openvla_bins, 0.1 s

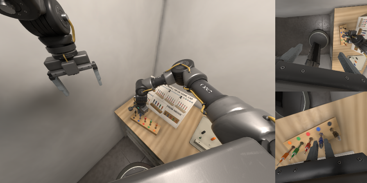R 22 180 748, -1 70 72, -69 -53 50, 19. L -208 -18 355, 4 75 67, 88 -34 33, 110. Base. Camera 786, 0 -69 -72

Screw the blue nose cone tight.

128 128 128 128 99 98 44 128 128 128 128 128 128 255 128 128 128
